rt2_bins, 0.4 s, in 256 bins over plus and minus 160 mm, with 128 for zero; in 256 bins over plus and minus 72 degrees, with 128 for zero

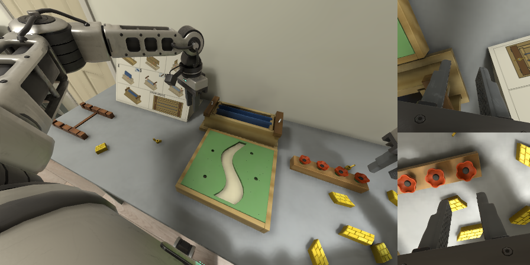R 471 -307 972, 0 0 -100, 3 -100 0, 33. L 498 247 975, 0 0 -100, 47 88 0, 33. Base. Head 26 47. Camera 112 35 1298, 61 30 -73, 44 -90 0

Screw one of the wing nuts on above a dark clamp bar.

0 128 128 128 128 128 128 179 97 149 118 129 128 100 179 128 128 128 128 128
